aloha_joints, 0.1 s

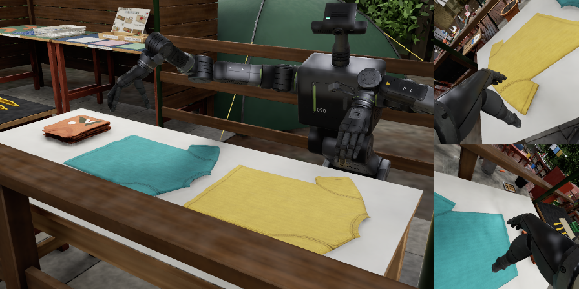R joints 113 55 -71 66 56 -89 44, 646 -511 184, 0 0 -100, 77 -64 1, 96, tips 15 -12 123, 21 106 124, 4 106 125, -13 107 122, -28 104 102. L joints 111 51 -77 137 69 -96 83, 436 154 103, -1 0 -100, -100 0 1, 96, tips 15 12 123, 21 -106 124, 4 -106 125, -13 -107 122, -28 -104 102. Torso joints 132. Base. Camera 1666 494 600, -78 -51 -36, -55 84 1
[1.933, 0.897, -1.341, 2.391, 1.211, -1.671, 1.440, 1.00, 0.015, 0.012, 0.123, 0.021, -0.106, 0.124, 0.004, -0.106, 0.125, -0.013, -0.107, 0.122, -0.028, -0.104, 0.102, 1.968, 0.962, -1.242, 1.144, 0.974, -1.559, 0.759, 1.00, 0.015, -0.012, 0.123, 0.021, 0.106, 0.124, 0.004, 0.106, 0.125, -0.013, 0.107, 0.122, -0.028, 0.104, 0.102, 0.132, 0.000, 0.000, 0.000]

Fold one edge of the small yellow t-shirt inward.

[1.928, 0.896, -1.345, 2.397, 1.204, -1.670, 1.446, 0.97, 0.015, 0.007, 0.124, 0.021, -0.102, 0.125, 0.004, -0.104, 0.125, -0.013, -0.102, 0.122, -0.028, -0.101, 0.104, 1.942, 0.988, -1.232, 1.241, 0.990, -1.572, 0.793, 0.97, 0.015, -0.007, 0.125, 0.021, 0.103, 0.125, 0.004, 0.104, 0.125, -0.013, 0.102, 0.122, -0.028, 0.101, 0.104, 0.132, 0.000, 0.000, 0.000]
